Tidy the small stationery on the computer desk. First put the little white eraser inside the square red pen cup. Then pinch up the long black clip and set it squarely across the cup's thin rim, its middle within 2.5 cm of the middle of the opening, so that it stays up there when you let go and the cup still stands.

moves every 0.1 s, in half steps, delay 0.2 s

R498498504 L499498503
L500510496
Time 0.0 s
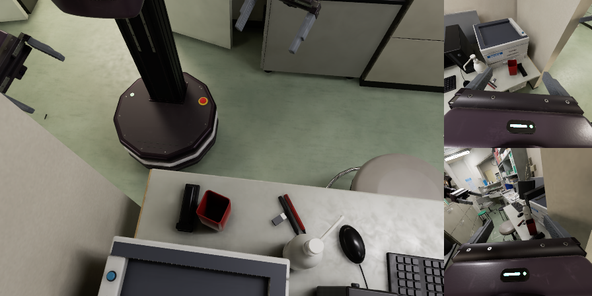C567 R406627342589512456455524414110e311671414 L513621360453550427418506557110e523629469

R498498501 L501526483502500499491
L506546468502498499500
L510566456503496498485
L511576450504496500500e513502480
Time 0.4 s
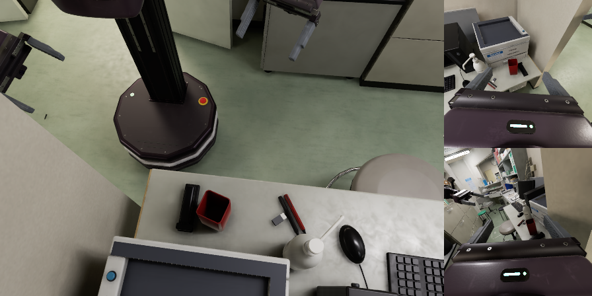C567 R405627342589512456455524414110e311670414 L514625357454551427418506557104e523629469

L510578449504496500494e517500475
L512578448505496497500e520496471
L512580448505496497494e522494467
L512580448506496498500e523492462
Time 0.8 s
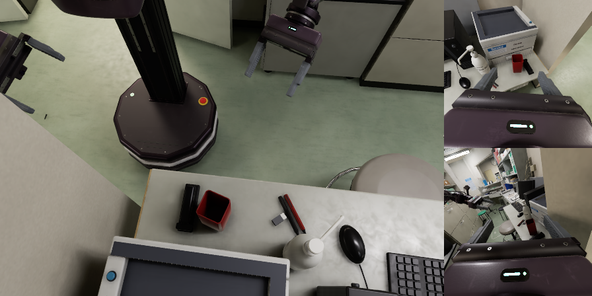C567 R406627342589512456455524414110e311670414 L516643345456554428416504555089e526629465

L512580448508494497494e523494457
L511580446507494496500e524492452
L511580446505494497494e523490450
L512580448506494498500e523490443
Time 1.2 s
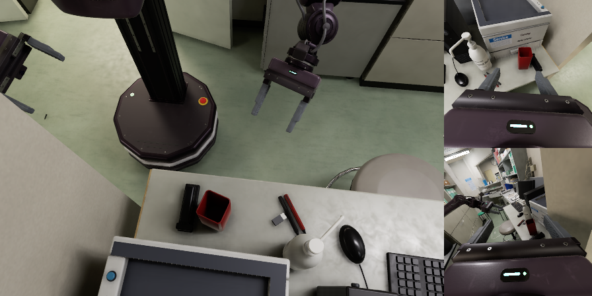C567 R406627342589512456455524414110e311670414 L519663331459559430415503552077e532627454

L512580448508494497494e522490437
L514578447507494496500e520488431
L514578447505496497494e516484428
L512578448505496497500e514478420
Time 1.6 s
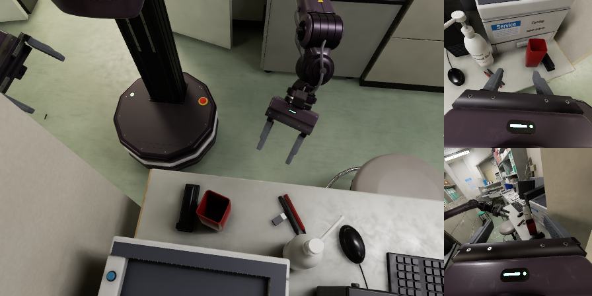C567 R406627342589512456455524414110e311670414 L522682319463563432413501549065e537624441

L514578447505494497494e511464408
L514576447505494497500e507458394
L512578448505496497493e492470387
L510576449503496498500e482490389
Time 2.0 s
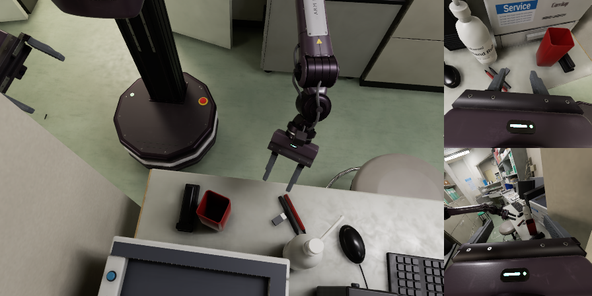C567 R406627342589512456455524414110e311670414 L525698308466566434412501547053e538620426

Re502502496 L510570451503496498500e476514402
L504556462e476526428
L500544474
L500522486500498500500
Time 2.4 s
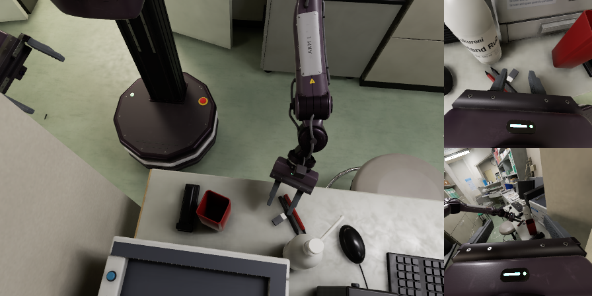C567 R406627341589512456455524414110e311671414 L528715296468569435411500545046e534619401

hold
hold
hold
hold
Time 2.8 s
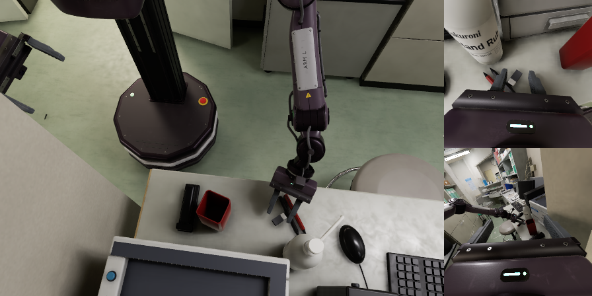C567 R406627342589512456455524414110e311671414 L528719294468569435410500544046e532620397

L498498501
hold
L497496502
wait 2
L498498501
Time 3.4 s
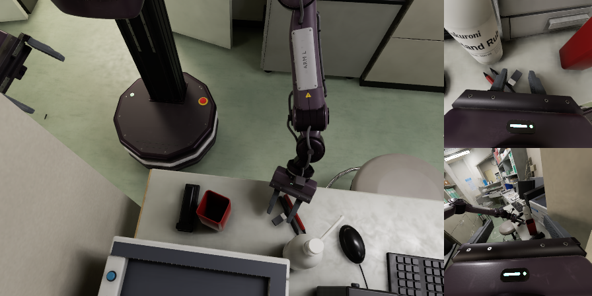C567 R406627342589512456455524414110e311671414 L527718294469569435410500544046e533620397

L496512498
L495526492501500502500
L495530492
L497526495
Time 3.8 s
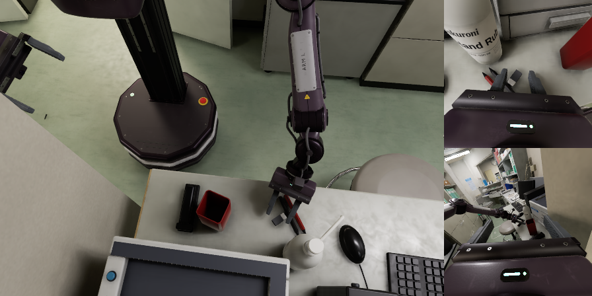C567 R406627342589512456455524414110e311671414 L527722293468569435410500544046e531622394

L497514499
hold
L499496503
L499496503499500498460
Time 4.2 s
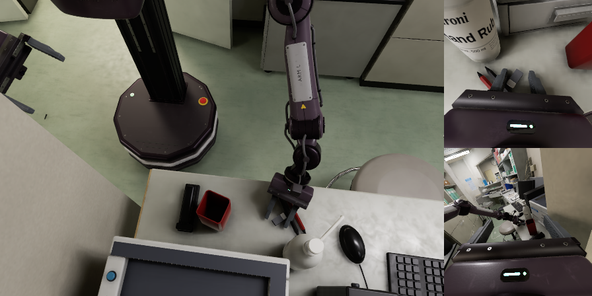C567 R406627342589512456455524414110e311671414 L527726292468569436410499544046e529625392

L499498503500500500460
L499498503500500500460
hold
L498496501500500500465
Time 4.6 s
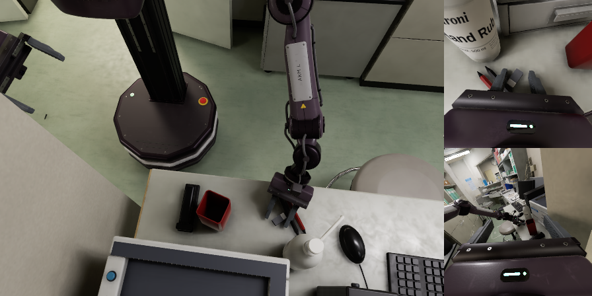C567 R406627342589512456455524414110e311671414 L527726292468569435410500544035e529625392

hold
hold
hold
hold
hold
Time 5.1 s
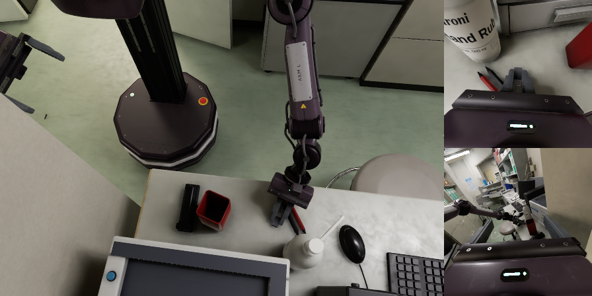C567 R406627342589512456455524414110e311671414 L527726292468569435410500544016e529625392

hold
L497474502
L494446502
L482428502503500498500
L469420503510500496500
L454416503515498493500
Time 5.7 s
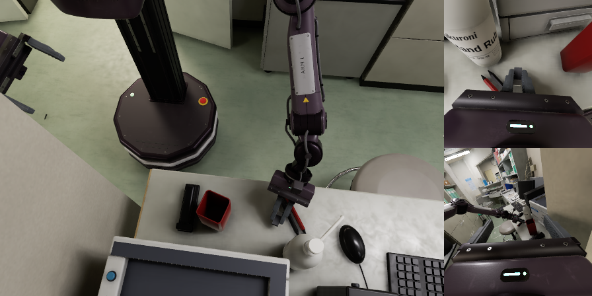C567 R406627342589512456455524414110e311671414 L526718292469570436410500544016e531622395

L443416503520498490500
L434420504526500488500
L428426505528500487500
L419438506529500486500
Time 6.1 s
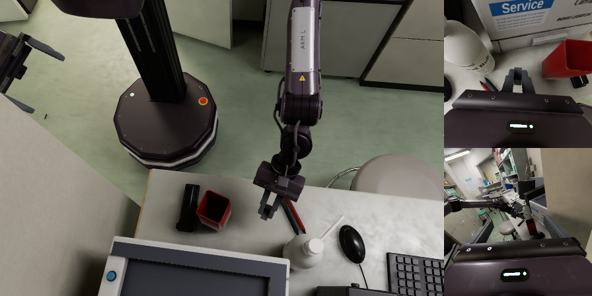C567 R406627342589512456455524414110e311671414 L515700292474578444409500542016e535615401

L412450506529498486500e470468434
L406466505526498488500e460464426
L408480504522500491500
L427490504515500493500
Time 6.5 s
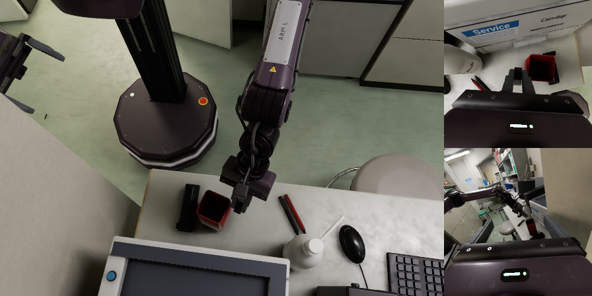C567 R406627342589512456455524414110e311671414 L495687294483592463409500542016e529607389

L450496503507500496500
L475498506
hold
L498498501
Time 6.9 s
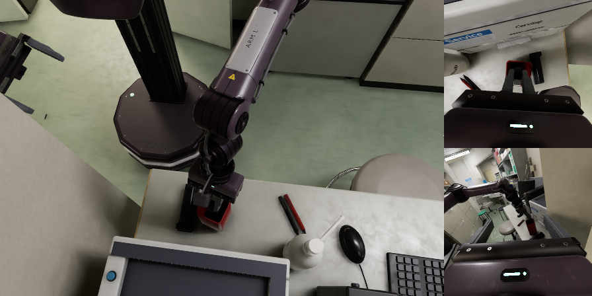C567 R405627342589512456455524414110e311671414 L484686294487595470409501542016e523605381

L497498499500500500500
hold
L499500503
L499516503503500498500
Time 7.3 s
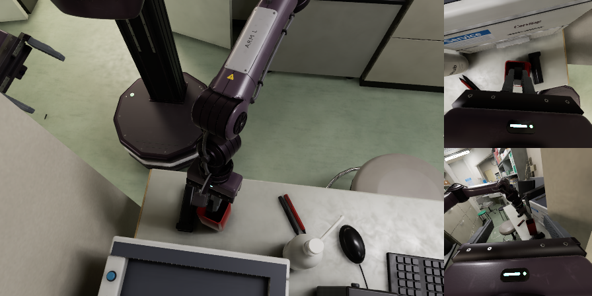C567 R406627342589512456455524414110e311671414 L483686294487595470409500542016e523605381

L499532503506500498500
L498542501506500498500
L499548503
L499550503503498498500
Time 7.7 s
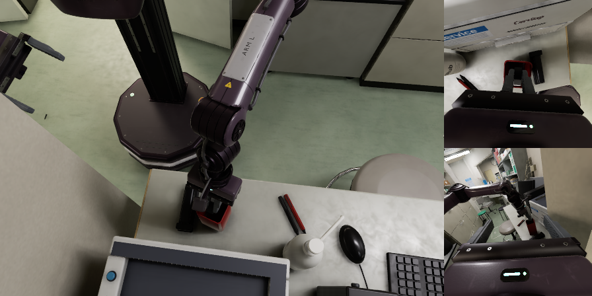C567 R406627342589512456455524414110e311671414 L483691294487596473409500542016e522606379

L499550503505498497500
L499552503505500497500
L499552503505500497500
L498544501503500498500
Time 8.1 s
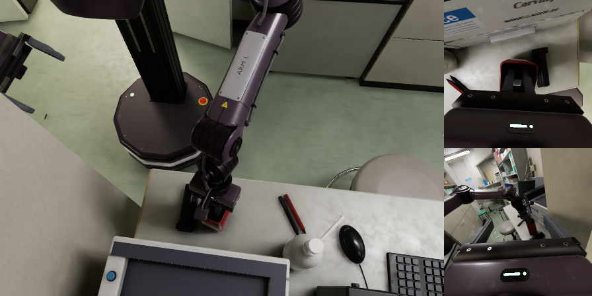C567 R406627342589512456455524414110e311671414 L484703294490597477409500541016e519609375

L497534502502500499510
L499518503502500499507
L499504503
hold
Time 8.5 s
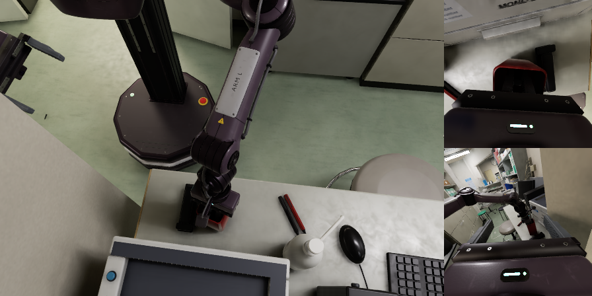C567 R406627342589512456455524414110e311671414 L484713294491598480409500541016e515613371

hold
hold
hold
hold
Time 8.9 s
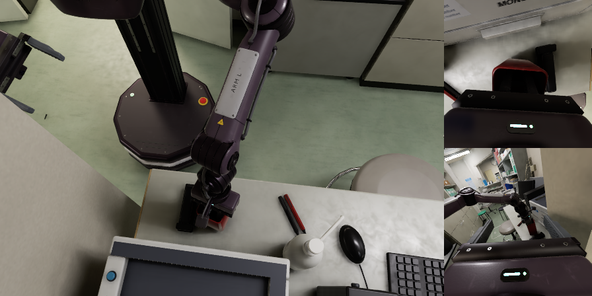C567 R406627342589512456455524414110e311671414 L484713294491598480409500541023e515613371

L498472501
L498444501e502476503
L499424503e508466509
L498414504e505466508
L493412504496498500500
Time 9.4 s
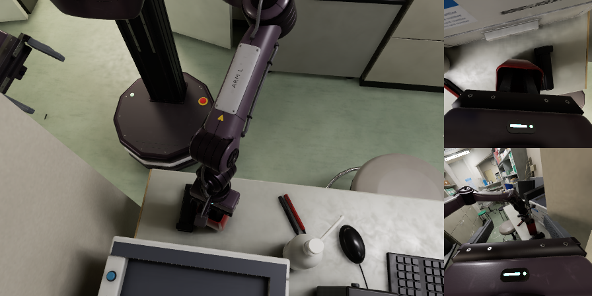C567 R406627342589512456455524414110e311671414 L483705294491598480409500541023e517609373

L481422507489494502506
L450448518483490503500
L419478530477486505511
L416506532473484505500
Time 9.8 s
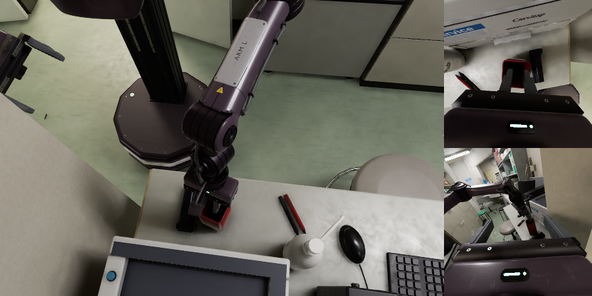C567 R406627342589512456455524414110e311671414 L480688295490596473408501538023e521604379

L429526530469484508523
L456552523468484509500e513524513
L480574517469484510500e513532518
L496584512471486511500
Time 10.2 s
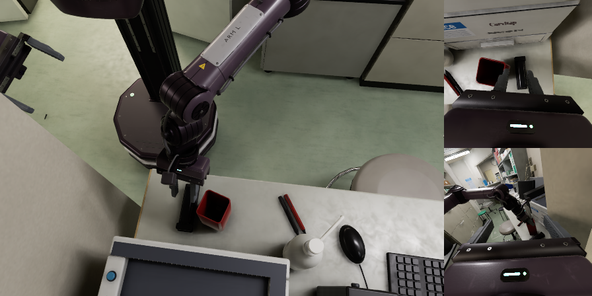C567 R405627342589512456455524414110e311671414 L465689301490589455404504528045e524608382

L507586512478488509500
L509570511483492506500
L507548507488496503500
L505524504
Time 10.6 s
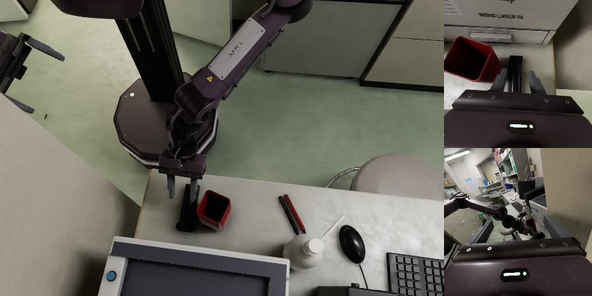C567 R406627342589512456455524414110e311670414 L463707304490577437401500516046e526615385

hold
hold
hold
L498514494
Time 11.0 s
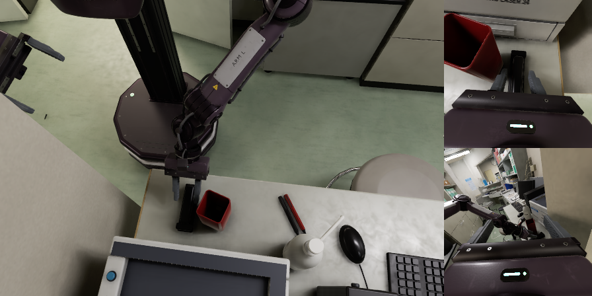C567 R406627342589512456455524414110e311670414 L464714305490574433401500514046e526618385

L499530487500498500500
L497532488
L498526489
L500524496
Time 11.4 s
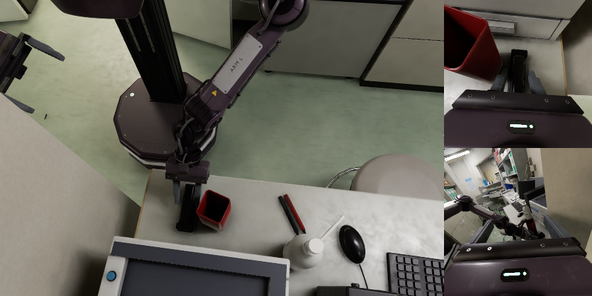C567 R406627342589512456455524414110e311670414 L464718302491574433401500513046e525620383

L499520498
L500512500
hold
L498498501
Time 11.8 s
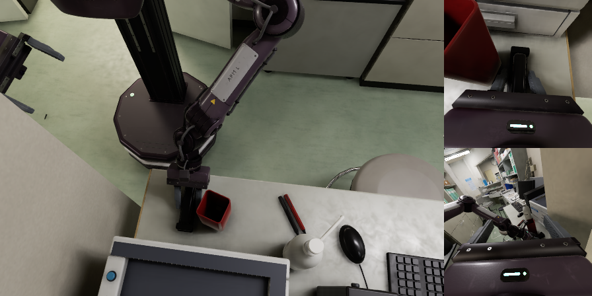C567 R406627342589512456455524414110e311670414 L464723301491574433401500513046e522622380

L498498501500500500460
L498498501500500500460
L498498501499500498460
hold
L499498503500500500500
L499498503500500500490
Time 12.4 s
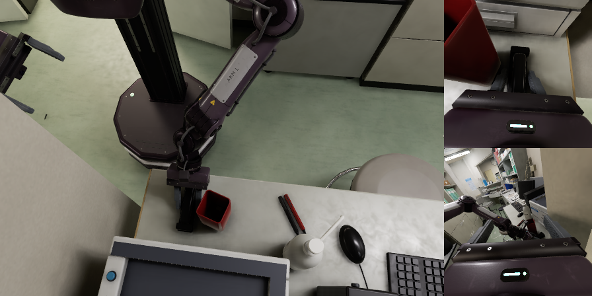C567 R406627342589512456455524414110e311670414 L464724301491574433401500513046e522623379

L499498503500500500490
L499498503500500500490
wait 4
L500498500500500500510
L500498500500500500505
hold
hold
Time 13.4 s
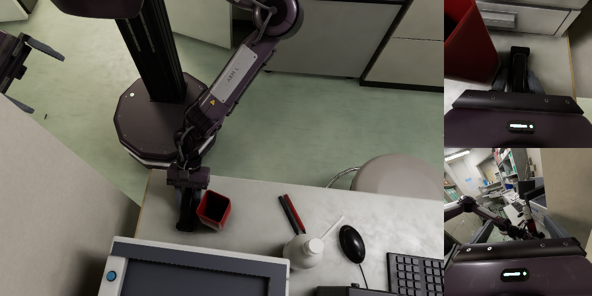C567 R405627342589512456455524414110e311670414 L464724301491574433401500513043e522623380

hold
hold
hold
hold
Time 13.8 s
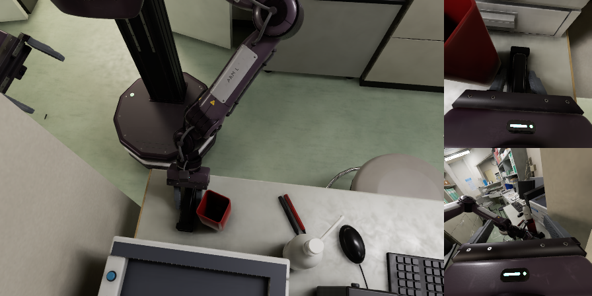C567 R406627342589512456455524414110e311670414 L464724301491574433401500513048e522623380

L499496503
L499492503e496492493
L498490501500500500460e496492493
L498494501500500500460
L499498503500500500460
L499498503
